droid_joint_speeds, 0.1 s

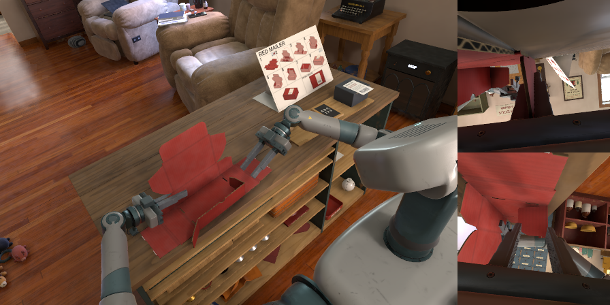R joints 54 39 -50 91 -64 70 -62, 617 -78 79, -11 88 -46, -99 -12 -1, 45. L joints 44 37 -38 72 125 -67 102, 705 157 43, 13 -97 -21, 99 14 0, 3. Torso joints 588. Base. Camera -35 338 863, 66 -35 -66, -54 -83 -10

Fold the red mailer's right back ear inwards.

[0.14, -0.18, 0.05, -0.78, -0.01, 0.14, -0.34, 0.62, -0.01, 0.01, 0.00, 0.01, 0.00, 0.01, 0.00, 0.96, 0.001, 0.000, 0.000, 0.00]
